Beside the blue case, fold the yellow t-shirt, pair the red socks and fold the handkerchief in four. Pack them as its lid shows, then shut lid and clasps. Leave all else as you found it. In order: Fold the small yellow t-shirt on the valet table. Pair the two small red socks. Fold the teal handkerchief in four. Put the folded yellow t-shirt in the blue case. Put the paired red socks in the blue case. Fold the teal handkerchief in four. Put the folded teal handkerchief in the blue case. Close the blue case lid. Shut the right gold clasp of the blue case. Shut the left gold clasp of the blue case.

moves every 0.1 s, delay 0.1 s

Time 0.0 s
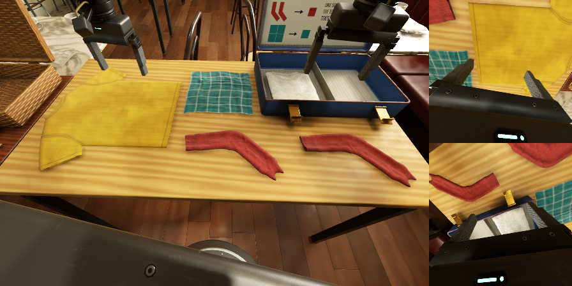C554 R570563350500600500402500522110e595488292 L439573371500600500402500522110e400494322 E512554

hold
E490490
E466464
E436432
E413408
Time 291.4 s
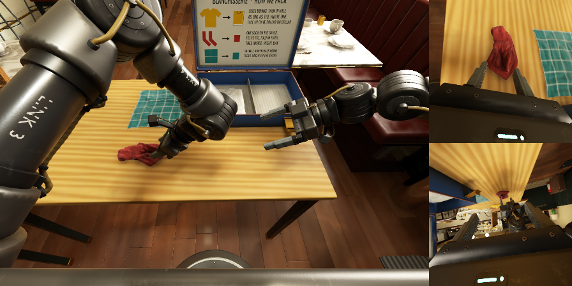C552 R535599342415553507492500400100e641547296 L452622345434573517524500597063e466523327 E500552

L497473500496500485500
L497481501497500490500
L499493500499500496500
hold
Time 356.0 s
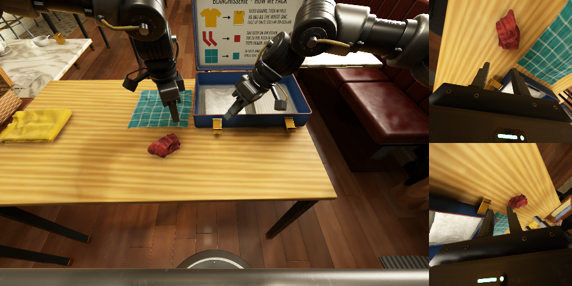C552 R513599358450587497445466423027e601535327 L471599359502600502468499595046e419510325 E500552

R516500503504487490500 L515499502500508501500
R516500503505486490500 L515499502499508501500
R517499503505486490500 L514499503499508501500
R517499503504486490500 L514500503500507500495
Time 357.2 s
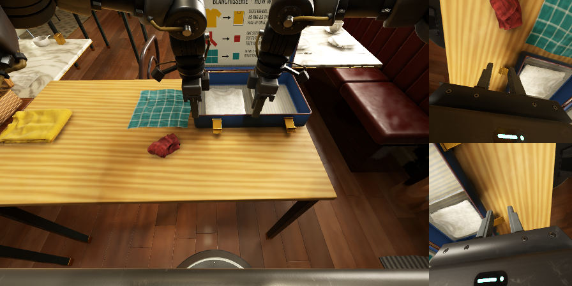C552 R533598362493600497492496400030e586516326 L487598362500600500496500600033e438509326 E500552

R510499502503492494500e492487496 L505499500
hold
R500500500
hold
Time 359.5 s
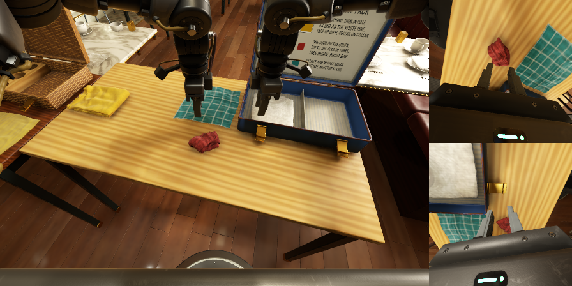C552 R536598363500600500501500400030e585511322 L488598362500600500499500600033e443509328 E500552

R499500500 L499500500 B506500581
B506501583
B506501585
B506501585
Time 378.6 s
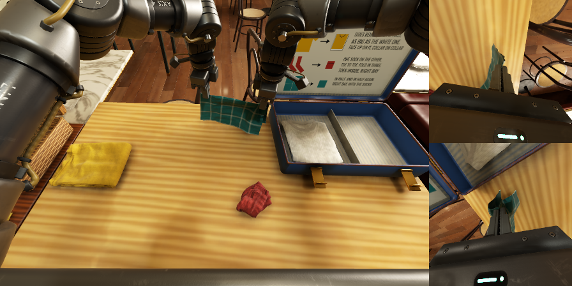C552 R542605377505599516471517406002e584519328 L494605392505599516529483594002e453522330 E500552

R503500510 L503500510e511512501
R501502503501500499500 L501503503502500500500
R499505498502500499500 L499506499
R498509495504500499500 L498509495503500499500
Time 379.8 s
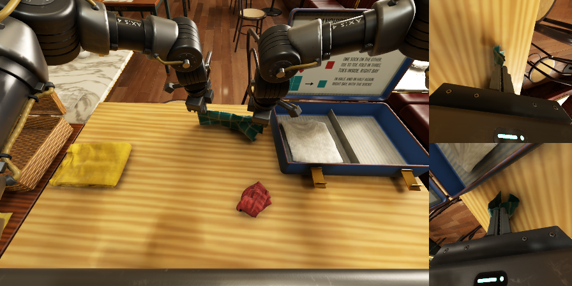C552 R539616366510593534472535411002e583522329 L491616381511593534528464589002e435525333 E500552

R492520474508500497500 L492520474508500498500
R492519475508500497500e471507506 L492520475508500498500e488508501
R493519477507500497500e463501504 L492520477507500498500
R494519478507500498500e461504503 L493519479507500498500
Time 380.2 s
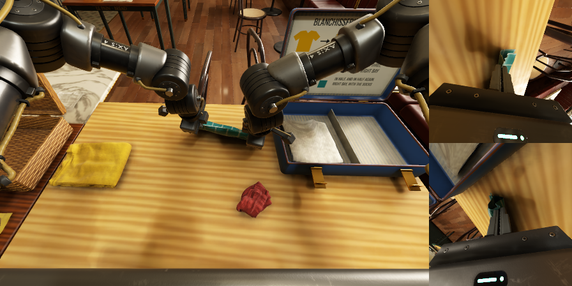C552 R536624355514588544474547415002e575526331 L487624371514588545526453584002e427528333 E500552

R495519480506500498500e461510502 L494519481506500498500
R495518482505500498500e459510500 L495518482506500498500
R495517484505500498500e456508498 L495517484506500499500
R496515486505500498500e462511498 L495515486505500499500
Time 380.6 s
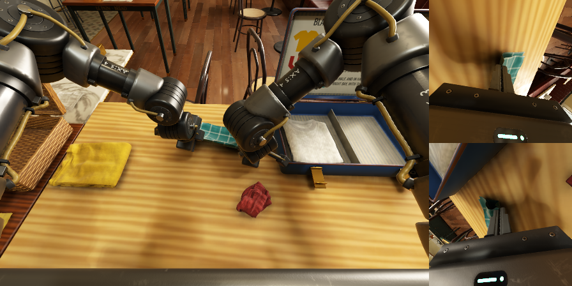C552 R533632348516584552475554420002e558528332 L485632363516583553525445580002e425534334 E500552

R497514487504500499500e467515497 L496514488504500499500
R498509493e482510498 L498509492
Re493505499
hold
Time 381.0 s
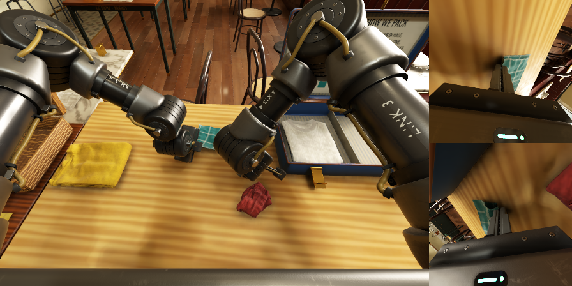C552 R532637344517581556476559422002e546532331 L484637359518581556524441577002e426539335 E500552

L500500500
hold
hold
R500500499501500500500
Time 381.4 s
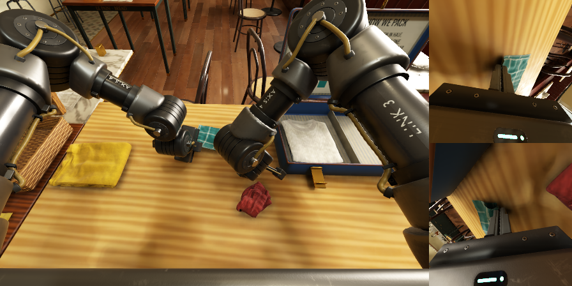C552 R532637344517581556476558422002e546532331 L484637359517581556524441577002e426539335 E500552

L500501501
hold
hold
hold
R501499499500501499510 L500498498500500500510
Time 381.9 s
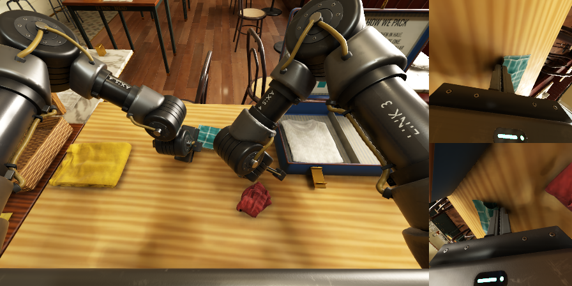C552 R532637343517581556476559423002e545533331 L484637359517581556524441577002e426540335 E500552

R501498498499501499512 L499496496500500500512
R500497497497500500500 L499496495498500500500
R499498495494500502511 L499498494494500501504
R498500493491500503500 L498499493491500503500
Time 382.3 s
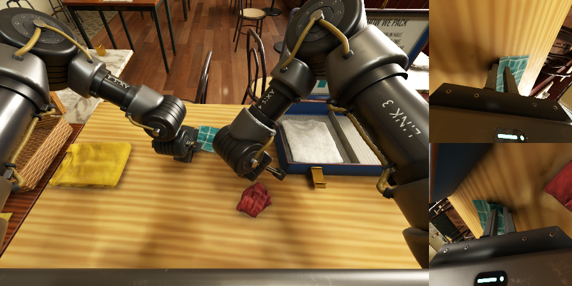C552 R532636343518582554476557421018e548531332 L483636357517582554524443578018e425538335 E500552

R497501491489500504503 L498500491489500504503
R497501489488500504500 L497501489488500504500
R496500487487500504500 L496501487487500504500
R495500486486500504500 L496500486486500504500
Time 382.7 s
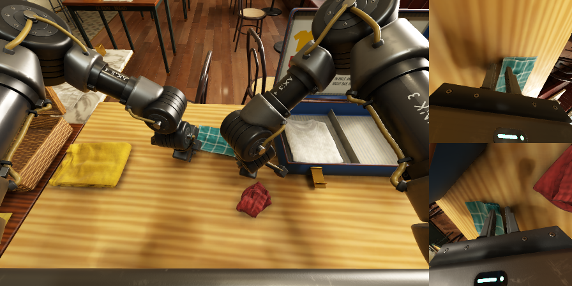C552 R531636339514590542474544414021e556530332 L482636354513589543527455585021e425535334 E500552

R496498487486500504504 L496498487486500504504
R497493489487500504500 L497494490487500504500
R497488493488500504500 L498488492488500503500
R498485498491499504500 L499484495491499502500e503484497
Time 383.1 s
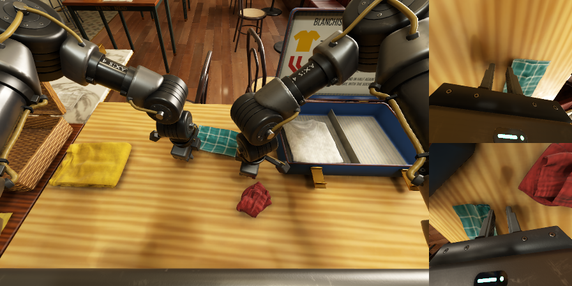C552 R529635334509597524471526408025e566528332 L481635349508597525529474592025e425533334 E500552

R500484504495497503504 L500483499494497501504
R502482509497495503500 L502483500496495500500
R502482512497494503500 L502482501496494500500
R502481516496492503500 L503481502495493499500
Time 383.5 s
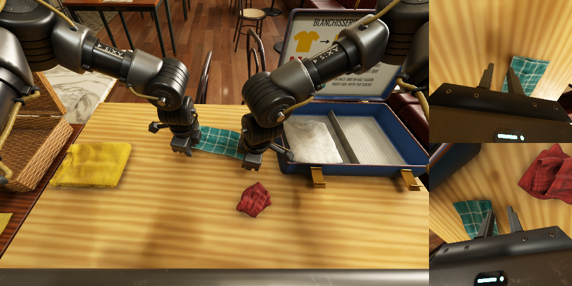C552 R529629335503599515474516405029e575524331 L481629348506599515526484595029e426527333 E500552

R503481518496491502500 L504480503495491499500
R503480522496490502500 L505480503496489499500
R503479526496488502503e511487493 L506479504496488498503
R503479530495485502500e506488494 L508479506495486498500
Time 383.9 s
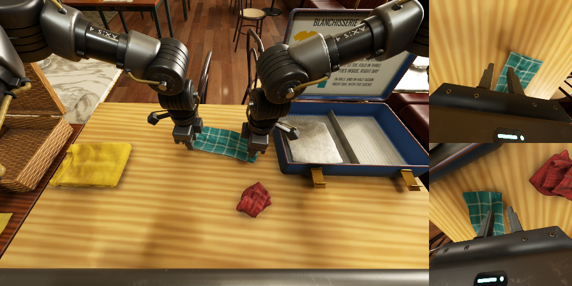C552 R530621342498600510486509401029e583519328 L482621349505599509513490599029e426523331 E500552

R503479534495483502500e502490495 L510479508495484498500
R502482532496485502500 L510483508496485498500
R502486527497487502500 L508486507497487498500
R502488524498489501500 L507488506498489498500
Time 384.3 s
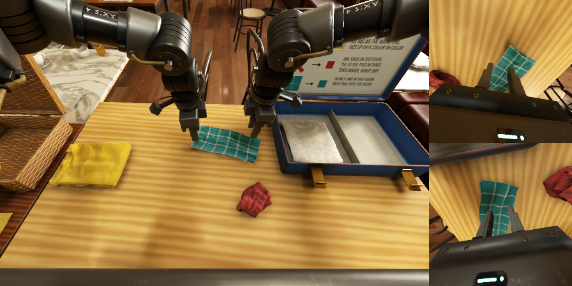C552 R532612355494600502508502400032e584515326 L486612352507600504492496600032e427519330 E500552

R502489522498490501500 L506489506498490498500
R501493514499493501500 L504493504499494499500
hold
L501500499500499500500
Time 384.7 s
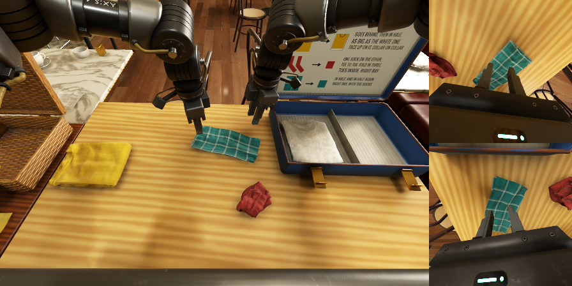C552 R532608364492600498521499402032e581514326 L488608354509600502478500598032e428518330 E500552

L500500499
hold
R499500501500499500500 L500500500500499500500
R497501507499493501500 L505502497500493499500
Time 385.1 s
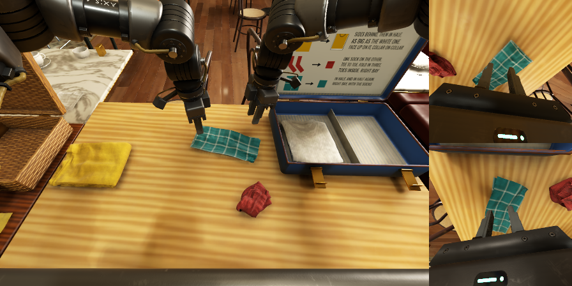C552 R532608364492600498522500402032e581514326 L488608354509600502477500597032e428518330 E500552

R494503512499486502500 L510503493500486498500e503502501
R492505515499482502500 L513504492501483498500
R491505514499481502500 L513505493501482498500
R492506512499482502500e485511506 L512506494501482498500
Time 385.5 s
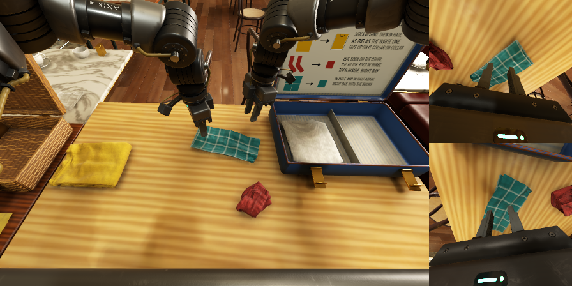C552 R530609368490599495538499407032e577515327 L492609352510599504462500592032e429519331 E500552

R492506511500482502500e486512506 L512507495501482498497
R491508509499482502500e484514506 L513507496501482498497
R490508506499482502500e483512505 L513508497501482498500
R490509504499482502500e482511504 L512509499502483498500
